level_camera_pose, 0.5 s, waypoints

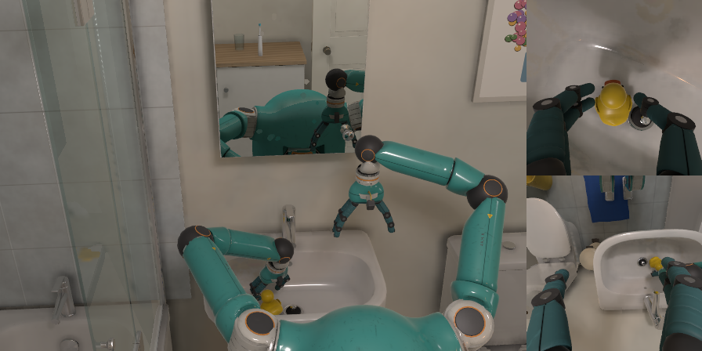R 251 892 1354, 0 100 0, -100 0 -5, 126, tips 0 -75 146, 12 74 147, -12 74 147. L -8 1226 1516, -18 91 37, 89 -1 46, 55, tips 0 36 145, 12 -35 147, -12 -36 147. Camera 1998, -1 47 88, 100 2 0
R563723589500600500400500495126t500500500i500500500m500500500 L498806629482591537589499546055t500500500i500500500m500500500

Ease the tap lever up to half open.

L501784626501589545587476544056t500501500i500499500m500499500
